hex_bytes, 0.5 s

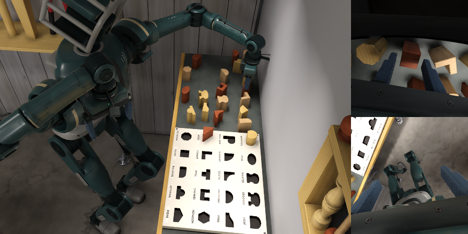R -180 756 658, 0 100 0, -78 0 -63, 110. L 327 1047 1159, 0 100 0, -29 0 -96, 47. Base. Camera 1124, 0 74 67, 100 -1 0

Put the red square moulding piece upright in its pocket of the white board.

80080080080080080000080080193380080080092A800800800
